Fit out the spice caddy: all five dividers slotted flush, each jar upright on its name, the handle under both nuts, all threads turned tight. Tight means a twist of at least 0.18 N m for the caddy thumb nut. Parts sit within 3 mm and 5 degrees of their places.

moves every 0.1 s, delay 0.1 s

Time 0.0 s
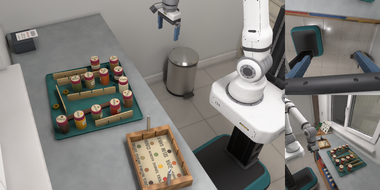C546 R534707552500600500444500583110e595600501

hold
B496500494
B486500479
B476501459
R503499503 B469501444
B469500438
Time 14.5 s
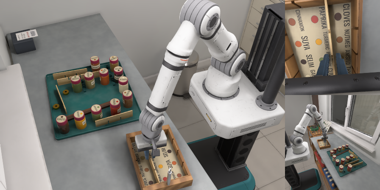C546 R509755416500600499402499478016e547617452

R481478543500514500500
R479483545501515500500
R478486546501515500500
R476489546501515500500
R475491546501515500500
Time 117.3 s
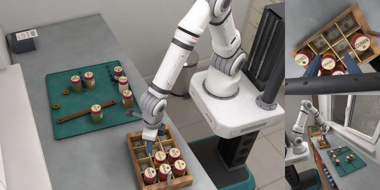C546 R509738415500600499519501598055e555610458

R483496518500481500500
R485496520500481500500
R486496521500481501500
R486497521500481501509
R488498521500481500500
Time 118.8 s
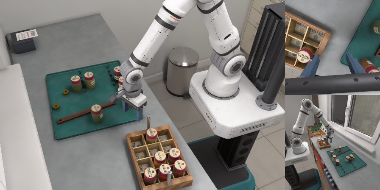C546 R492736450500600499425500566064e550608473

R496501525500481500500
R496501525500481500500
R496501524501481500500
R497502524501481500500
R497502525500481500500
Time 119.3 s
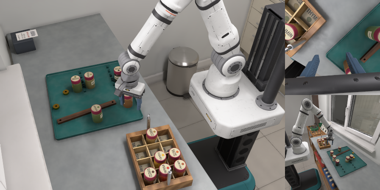C546 R490737465500600500405500532064e548607480

R497502525500481500500
R497502525500481500500
R497502524500481500500
R496502524500481501500
R496503524501481501500
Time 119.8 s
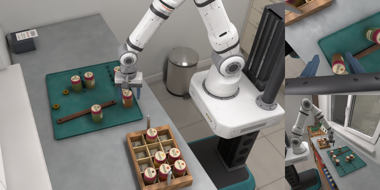C546 R488738478500600499400500496064e547607486

R496503524501481500500
R495503524500482500500
R495503524500483500500
R496502519500486500500
R498501513501489500500
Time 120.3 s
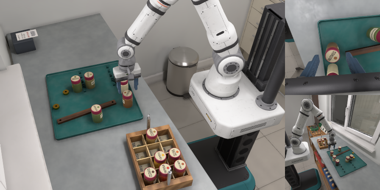C546 R486739490500600499406500467064e545608490

R499501506
hold
R500500500500500500500
hold
hold
R500508500
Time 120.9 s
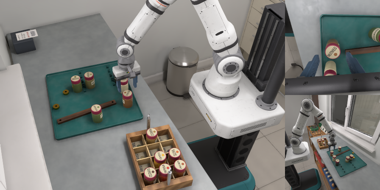C546 R486740492500600500408500460064e544609492

R500518500
R500523500
R500523500
R500518500
R500512500
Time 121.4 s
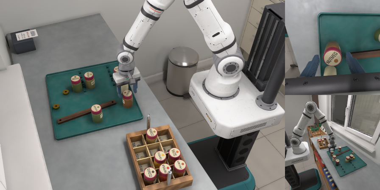C546 R486750492500600500408500460064e536614492

R500506500
hold
hold
R500500500500500500472
hold
hold
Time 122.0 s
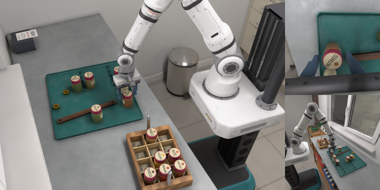C546 R486752492500600500408500460057e535614492

hold
hold
hold
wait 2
R500486500
R500472499500501500500
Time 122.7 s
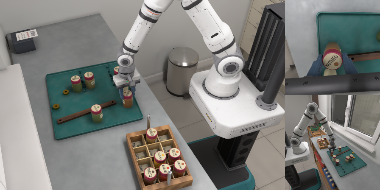C546 R486752492500600500408500460044e534614492

R502460494500505500500
R503456489500509500500
R504462483500514500500
R505472479500517500500
R505480477500518500500
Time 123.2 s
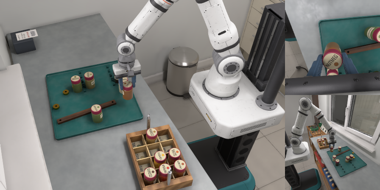C546 R487733488500600500404500472044e550606490

R505485478499519500500
R505488478499519500500
R505489478500518500500
R505491477500518500500
R505492477500519500500
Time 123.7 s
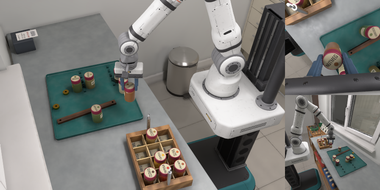C546 R489725475500600500400500507044e557603486

R505493478499519500500
R505494478499518500500
R505495477500518499500
R505496477500519499500
R505497478500519500500
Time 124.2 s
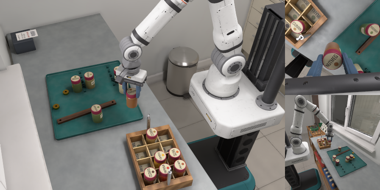C546 R492721462500600500410500544044e560602481

R506497478499519500500
R506497477499518500500
R505498477500518500500
R505499478500519500500
R505499478500519500500
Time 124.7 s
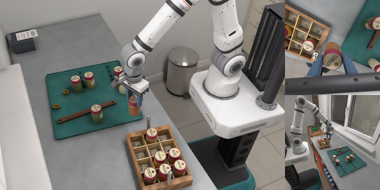C546 R495720449500600500431500572044e561602478

R505499477500518500500
R505499477499518500500
R505500478499519500500
R506500478500519500500
R506501477500518500500
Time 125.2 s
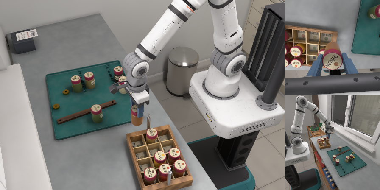C546 R498720437500600500461500592044e561603473

R505501477500518500500
R505501478499519500500
R505502478499519500500
R506503477500518500500
R505502477500518500500
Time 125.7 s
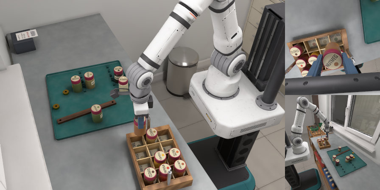C546 R500721426500600500491500600044e560605469

R505502478500519500500
R506504478499519500500
R505505477499518500500
R505505477500518500500
R505506478500518500500
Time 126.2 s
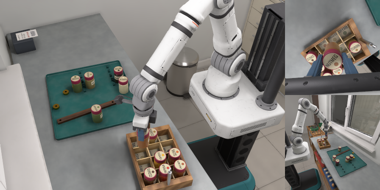C546 R503723412500600500529500596044e558608460

R505508479500518500500
R505510483499514500500
R503509489499509500500
R502506495500505500500
hold
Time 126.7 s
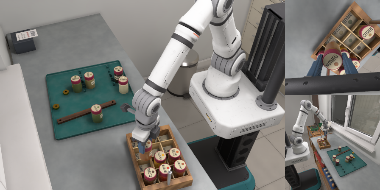C546 R506728403500600500552500585044e556611455

hold
hold
hold
hold
R500509500
R500519500
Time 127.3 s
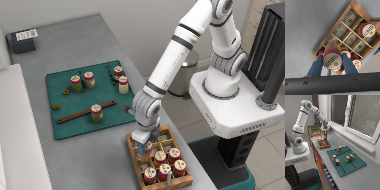C546 R506728403500600500553500585044e556611454

R499527500
R500530501
R500530501
R500528500
R500524500
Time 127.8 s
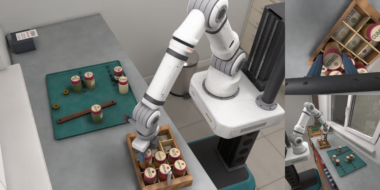C546 R505743403500600500553500585044e549617448

R501519500
R501513500
R501508500500500500511
R500504500
hold
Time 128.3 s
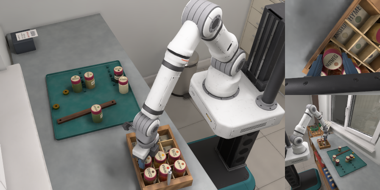C546 R506751403500600500553500585044e547620445

hold
hold
hold
hold
R500486501
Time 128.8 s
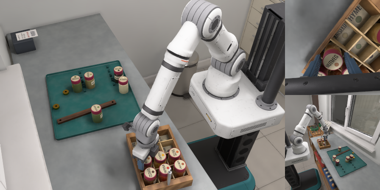C546 R506752403500600500553500585055e546621445

R499472505
R496464518
R492464532
R488471543
R488479550
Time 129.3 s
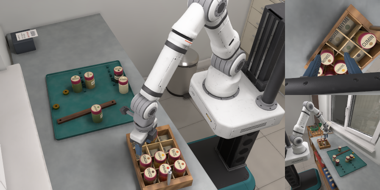C546 R502735416500600499553500585055e553611458

R487487552
R486491553500500500509
R486494554
R486497555
R486499555
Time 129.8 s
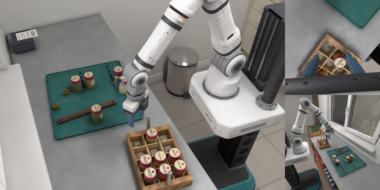C546 R495730445500600499553501585064e554606473

R486500555501501500500
R486502555
R486503555
R486504555
R486505555
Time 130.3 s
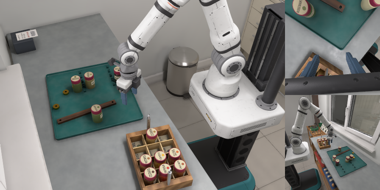C546 R488731474500600499554501584064e551605485

R486506555
R485506554
R485507554
R486508555
R486508555
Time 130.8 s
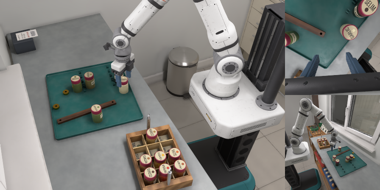C546 R481735504500600499554501584064e544609497

R486508555
R486509554501501500500
R486509552
R488508542
R492506529
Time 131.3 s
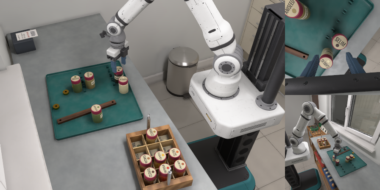C546 R474739529500600499555501584064e538614508

R496503515
hold
hold
hold
R499509500
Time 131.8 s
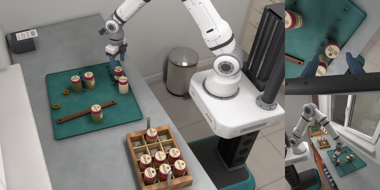C546 R473740535500600500555500584064e535616512

R499518500
R500523500
R500522500
R501518500
R500513500
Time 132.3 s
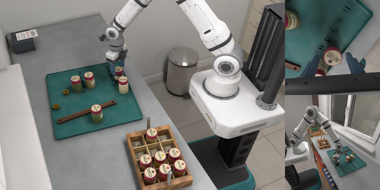C546 R473750535500600500555500584064e530621514

R500507500
hold
hold
R500499500500500500472
hold
hold
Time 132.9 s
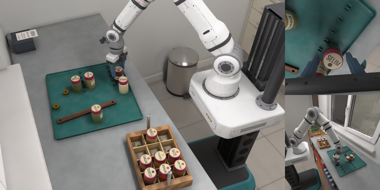C546 R473752535500600500555500584061e529622514

hold
hold
hold
hold
hold
R500487500
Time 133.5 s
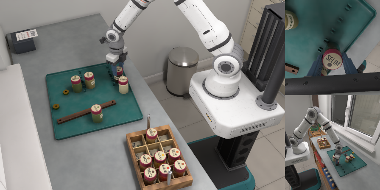C546 R473752535500600500555500584044e529622514

R501473500
R503459498500499501500
R506452494500497500500
R514454484500492500500
R522463473500487500500
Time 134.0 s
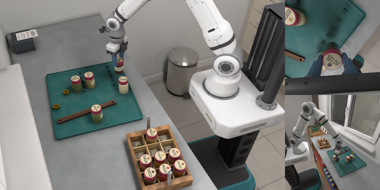C546 R475734533499600500552500586044e538614511

R527473466500484500500
R529481462500482499500
R529487459500481499500
R528491458499481499500
R527494457499482499500
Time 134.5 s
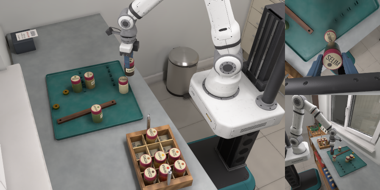C546 R491721511500600500518500598044e560602498

R526497456499482500500
R524498455500481500500
R523499455500481500500
R522500455499481499500
R521502455499482499500
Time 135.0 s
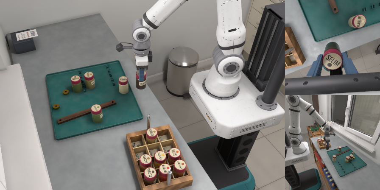C546 R504720487500600500484500599044e572599490

R520503454499482500500
R520503453499481500500
R520503453499481500500
R519504453499481500500
R519505453499481500500
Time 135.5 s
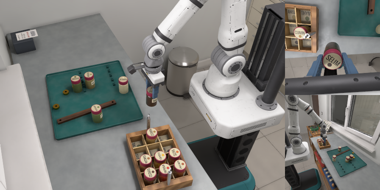C546 R514722462500600500451500587044e576598486

R519506453500481499500
R519507452500482499500
R518507452499482500500
R519507453499481500500
R519507456499482499500
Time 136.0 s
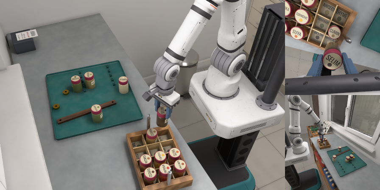C546 R525725436500600500424500565044e574599477

R515506464499486499500
R510505474499490500500
R506503487
R502501495
R500500499500500500490
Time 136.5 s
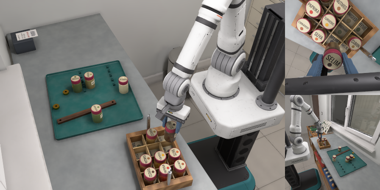C546 R530728425500600500415500553044e573601471

hold
hold
hold
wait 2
R499509500
R499519500
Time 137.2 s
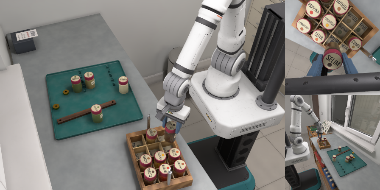C546 R530728425500600500415500553044e572601470

R499527500
R500530500
R501530501
R500529500
R500524500
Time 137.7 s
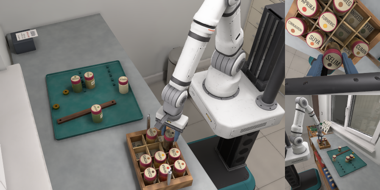C546 R529743425500600500415500553044e562607459

R500519500
R500513501
R500509501499500500511
R501504500
hold
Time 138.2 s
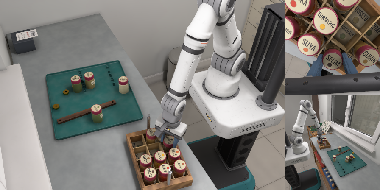C546 R529751425500600499415500553044e558610455

hold
hold
hold
R500488500
R497477501
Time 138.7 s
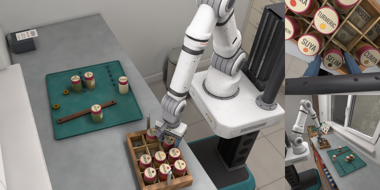C546 R529750425500600499415501553055e559609456

R485473507500499500500
R472476513501498500500
R460484517501497500500
R455492519500496500509
R453496519500497500500
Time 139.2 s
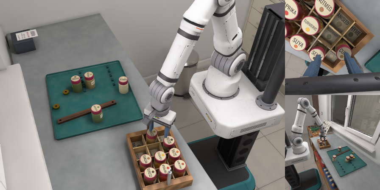C546 R514740432500600499413501549056e558606465

R452497519500497500500
R453499520501497500500
R453500520501497501500
R453500521500497501500
R454500522500496501500
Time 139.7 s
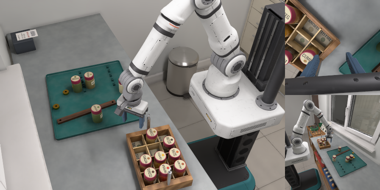C546 R491739442500600499410501544064e547610468

R455500524500496500500
R456501525501497500500
R457501527501497501500
R458501529500497501500
R461501531500497501500
